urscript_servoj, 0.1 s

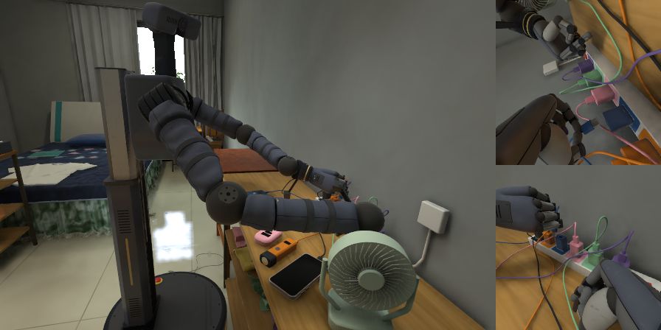R joints 36 44 -24 58 99 -71 -26, 578 -337 39, -23 57 -79, 92 38 0, 0, tips 21 44 80, 17 48 125, 6 43 75, -10 40 66, -21 35 61. L joints 65 -6 -94 62 -16 -39 17, 670 -197 121, 94 11 -32, -13 99 -5, 0, tips 16 -39 107, 19 -52 109, 7 -45 63, -10 -43 56, -22 -41 51. Torso joints 680. Base. Camera 182 -942 442, 17 95 -28, 99 -17 3
servoj([0.6209, 0.7665, -0.4206, 1.0150, 1.7260, -1.2462, -0.4593]) # right
rq_move(255) # right
set_thumb([0.021, 0.044, 0.080]) # right
set_index([0.017, 0.048, 0.125]) # right
set_middle([0.006, 0.043, 0.075]) # right
set_ring([-0.010, 0.040, 0.066]) # right
set_little([-0.021, 0.035, 0.061]) # right
servoj([1.1392, -0.1106, -1.6364, 1.0893, -0.2754, -0.6853, 0.2906]) # left
rq_move(255) # left
set_thumb([0.016, -0.039, 0.107]) # left
set_index([0.019, -0.052, 0.109]) # left
set_middle([0.007, -0.045, 0.063]) # left
set_ring([-0.010, -0.043, 0.056]) # left
set_little([-0.022, -0.041, 0.051]) # left
set_torso([0.680])
set_base([0.000, 0.000, 0.0000])

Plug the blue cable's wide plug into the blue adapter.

set_thumb([0.021, 0.044, 0.081]) # right
set_index([0.017, 0.048, 0.124]) # right
set_middle([0.007, 0.043, 0.075]) # right
set_ring([-0.010, 0.040, 0.067]) # right
set_little([-0.020, 0.034, 0.061]) # right
servoj([1.1170, -0.1294, -1.6327, 1.0465, -0.3590, -0.6906, 0.3261]) # left
set_thumb([0.018, -0.045, 0.103]) # left
set_index([0.020, -0.045, 0.104]) # left
set_ring([-0.010, -0.043, 0.057]) # left
set_little([-0.021, -0.041, 0.052]) # left
set_base([0.000, 0.000, 0.0004])
